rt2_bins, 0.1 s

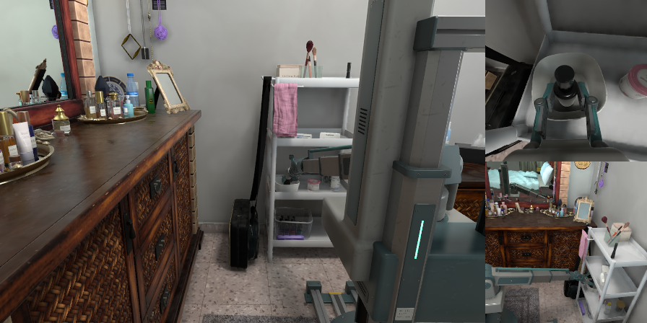R 938 206 83, 78 14 -61, 18 -98 0, 38. Base. Camera -697 461 675, 96 0 -28, 0 -100 1

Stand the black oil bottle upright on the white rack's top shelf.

0 128 128 133 128 128 128 179 128 128 128
